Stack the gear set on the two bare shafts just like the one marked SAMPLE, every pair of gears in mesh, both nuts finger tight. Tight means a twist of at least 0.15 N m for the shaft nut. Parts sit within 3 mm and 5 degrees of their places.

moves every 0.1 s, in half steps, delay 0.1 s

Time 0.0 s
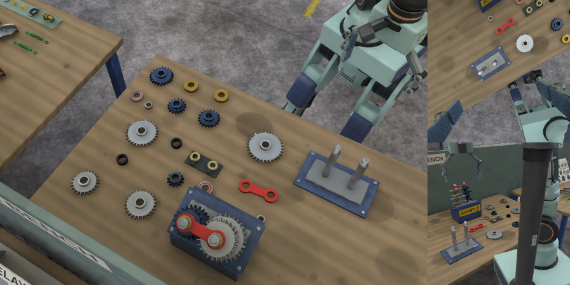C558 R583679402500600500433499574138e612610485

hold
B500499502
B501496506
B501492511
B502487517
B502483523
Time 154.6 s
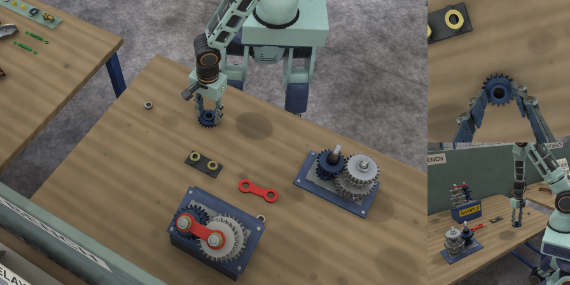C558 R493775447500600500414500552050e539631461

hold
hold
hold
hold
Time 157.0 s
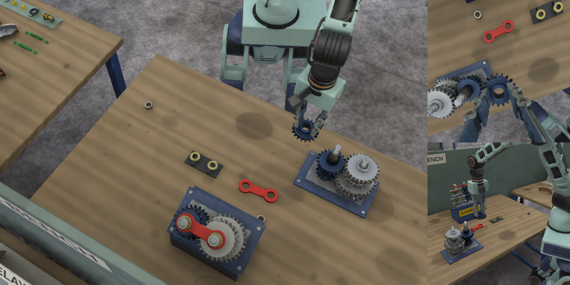C558 R562729404499600501420499560034e583625482

R568488457499502498500
R557500463
R543506472
R524504485
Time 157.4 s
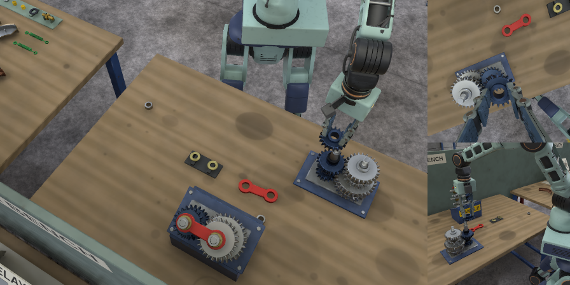C558 R575727396499600501421499561034e587629478

hold
hold
hold
R498508501e508506499
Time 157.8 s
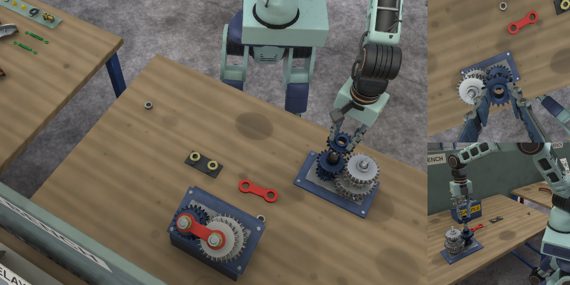C558 R578728394500600500421500561034e589631477

R498520501
R500524500
R500522500
R501524502
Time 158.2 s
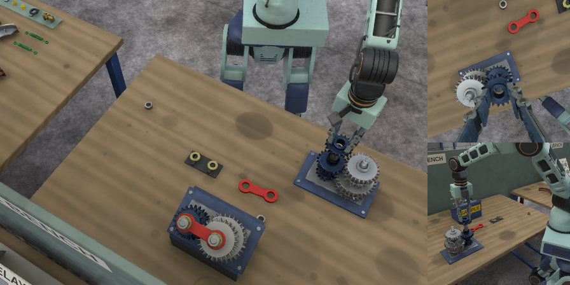C558 R578732394500600500421500561034e590633476

R500524500
R500526500
R500528500
R500528500
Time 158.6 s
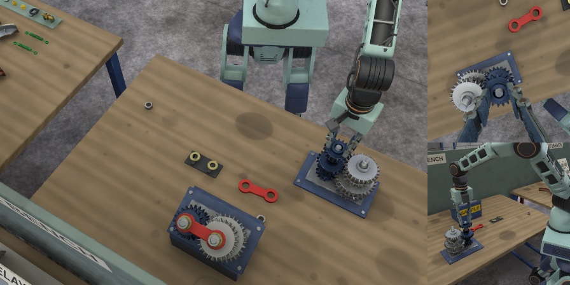C558 R578737394500600500421500561034e591634474

R500524500
R501516502
R501510502
R500504500
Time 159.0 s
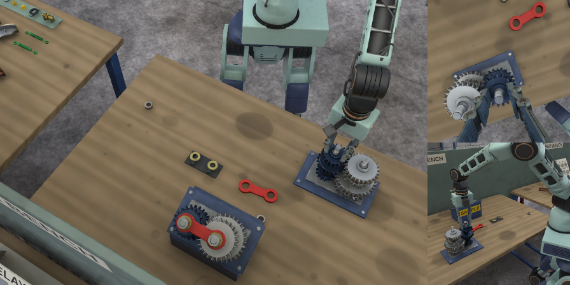C558 R578743394500600500421500561034e592636473

R500500500
hold
hold
R500500500500500500514
R499496498500500500512
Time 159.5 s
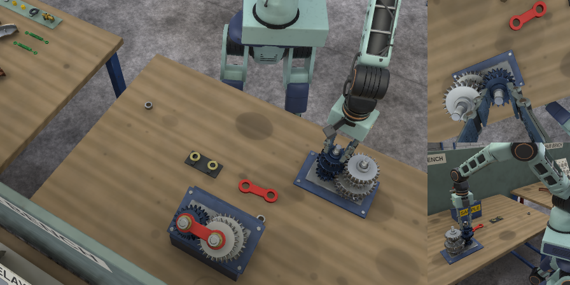C558 R578744394500600500421500561034e592636472

R490484491500496500500
R480474484500490500500
R476478481500480500500
R480490479500470500500
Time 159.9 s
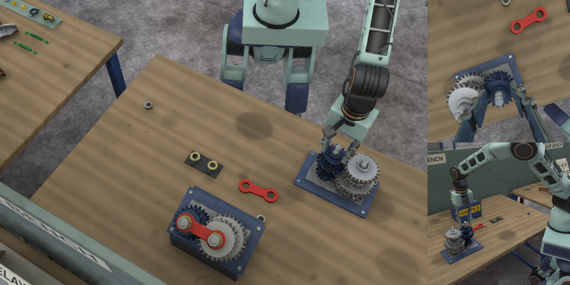C558 R575740391500600500417500556047e589635471

R478498478500464500500
R475500477500462500500e484508478
R470502474500462500500
R469504473500462500500
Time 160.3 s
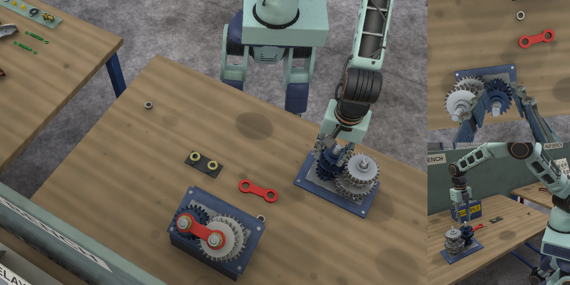C558 R570739387500600500405500532047e585637466

R467504473498464501500
R467506478498464501500
R468510481500464500500
R468512486500464500496
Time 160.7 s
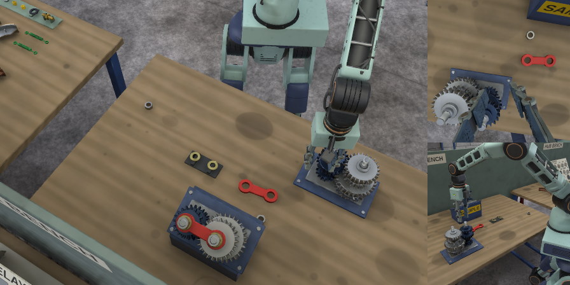C558 R563740381499600500400499504046e579638461

R468514488497464499500
R468514492497464499500
R467514497500464500500
R470516500500464500500
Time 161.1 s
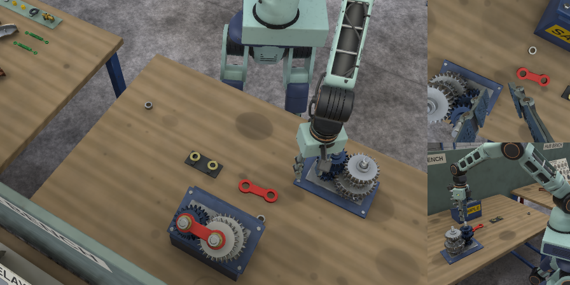C558 R556744379500600500403500476043e574639457

R471518502498464501500e487502492
R470518504498464501500
R468520505500464500500
R468522507500464500500
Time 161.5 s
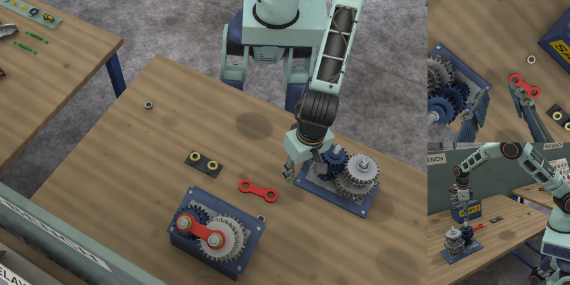C558 R549748380500600500413500450043e570639456

R468526511500464500500
R470524510500464500500
R468524511498464501500
R468526511498462501500
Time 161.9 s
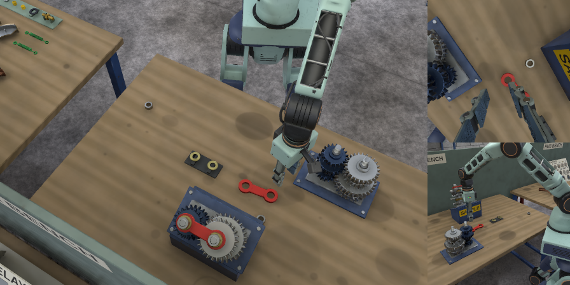C558 R542753382500600500431500428043e564639454

R471524508500464500500
R471526508501466502500
R470530506500470500500
R468534505500478500500
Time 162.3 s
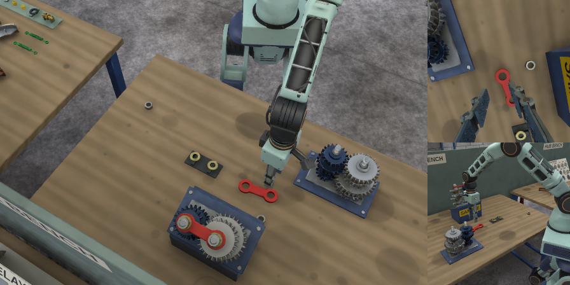C558 R536758384500600500450500413043e560639453

R465540502500490500500
R468540500
R480524498498500501500
hold
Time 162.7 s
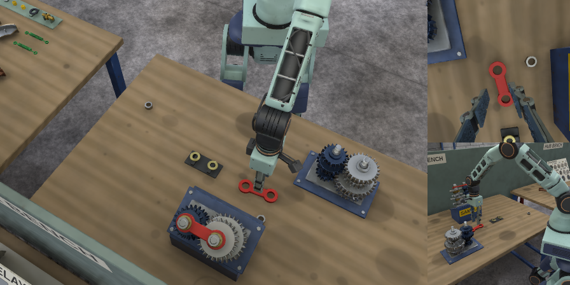C558 R529766384500600501459501409043e555643449

hold
R500500500
hold
R499512498e506510492
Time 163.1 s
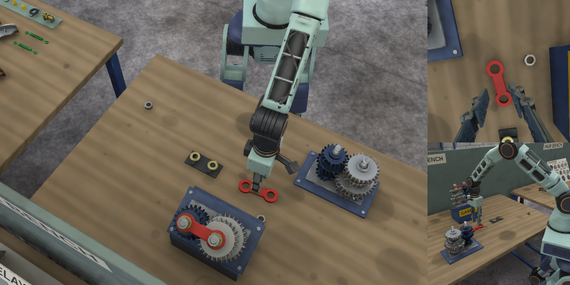C558 R528767384500600500459500409043e554643449

R499532496
R498544494
R499542496
R499530498
